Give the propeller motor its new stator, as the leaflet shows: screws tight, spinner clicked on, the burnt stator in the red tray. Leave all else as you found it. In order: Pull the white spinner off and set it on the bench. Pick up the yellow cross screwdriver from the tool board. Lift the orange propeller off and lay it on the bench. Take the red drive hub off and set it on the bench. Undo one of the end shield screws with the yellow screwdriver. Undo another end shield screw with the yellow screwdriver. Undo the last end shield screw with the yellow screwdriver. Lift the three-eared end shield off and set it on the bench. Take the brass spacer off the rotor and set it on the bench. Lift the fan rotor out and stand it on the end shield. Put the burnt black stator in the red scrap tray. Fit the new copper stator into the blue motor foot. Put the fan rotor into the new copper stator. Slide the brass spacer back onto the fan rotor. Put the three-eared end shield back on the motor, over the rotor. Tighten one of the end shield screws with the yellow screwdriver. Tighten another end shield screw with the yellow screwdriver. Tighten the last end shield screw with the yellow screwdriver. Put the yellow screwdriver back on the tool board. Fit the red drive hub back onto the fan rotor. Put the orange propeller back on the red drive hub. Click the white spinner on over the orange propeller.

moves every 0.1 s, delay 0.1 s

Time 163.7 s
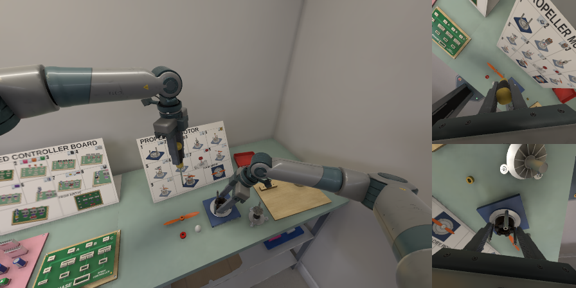C535 R506655362451587508484500401071e617594323 L468597365500600500528500596029e399524314

hold
R499500499500500500460
R499499499500500500460
R499499499500500500460
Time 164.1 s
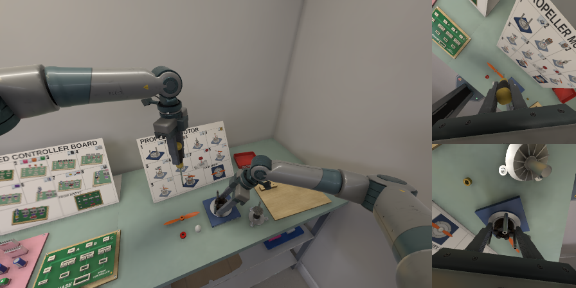C535 R506657362451587508484500401055e617595323 L468597365500600500528500596029e399524314

R499499499500500500490
R499496499500500500490
R499484499500500500490
R499469499
R499456499
R500451500500501500500
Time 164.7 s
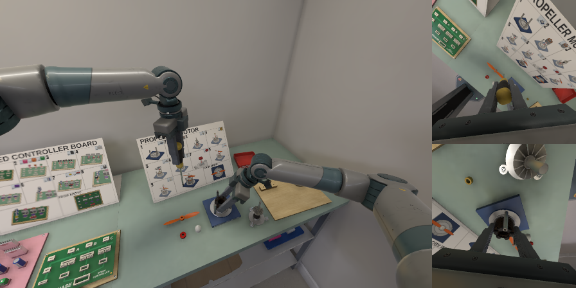C535 R506653362451587508484500401055e617593323 L468597365500600500528500596029e399524313

R504455509500507500500
R510463522500513499500
R517475538500519499500
R523485550500523500500
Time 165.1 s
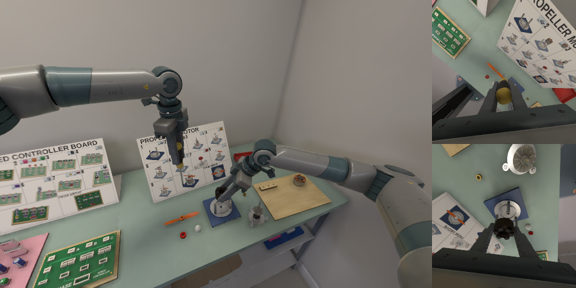C535 R507640364452587511478500402055e618587325 L468597365500600500528500596029e399524314

R527492557500525500500
R529496561501525500500e499495502
R530497562501526500500e496495504
R530497562501526500500e493496506
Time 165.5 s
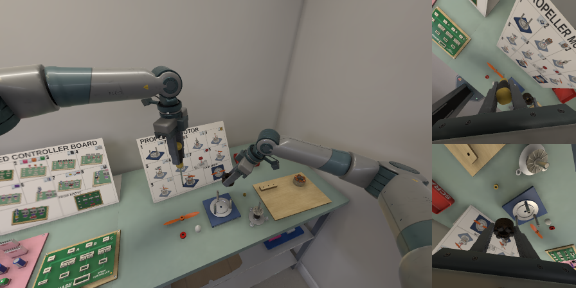C535 R515637382456587522454499411055e619585326 L468597365500600500528500596029e399524313

R530497562501526500500e491498507
R531497562501525500500e488498509
R531497562501525500500e484499511
R531498562501526500500e481499513
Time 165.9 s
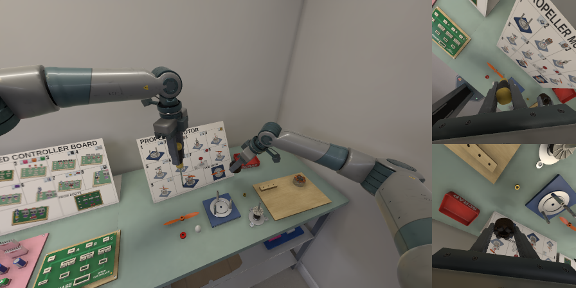C535 R525637402464587533431499428055e617583327 L468597365500600500528500596029e399524313

R531497561502526500500e477500515
R531497561502526500500e475498516
R531498561502526500500e470498518
R530502559501525500500e466498519
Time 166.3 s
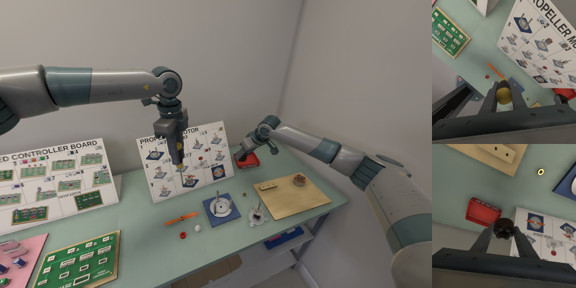C535 R535637422475587542413499450055e611583331 L468597365500600500528500596029e399524313

R526510551501522499500e466501516
R520519540501517499500
R512529524502511499500
R506534511
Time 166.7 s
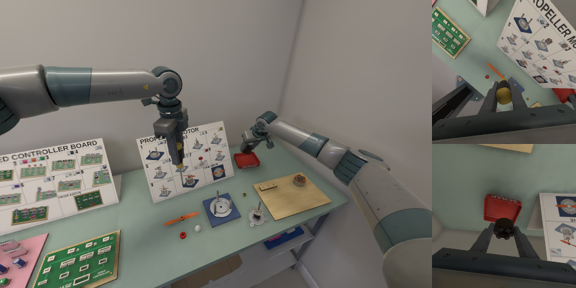C535 R545640439486587547404499473055e602583336 L468597365500600500528500596029e399524313

R503526503
R500514500
hold
R499499498500500500500
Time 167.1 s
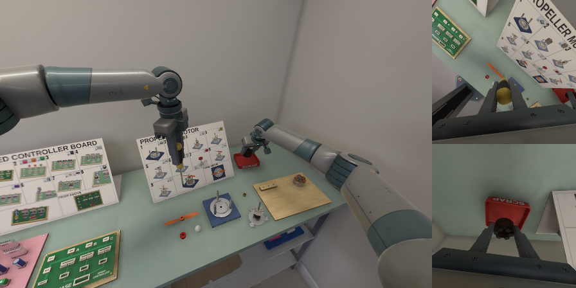C535 R546650443489587549402500478055e598587336 L468597365500600500528500596029e399524313

hold
hold
hold
R499506497
R499514496
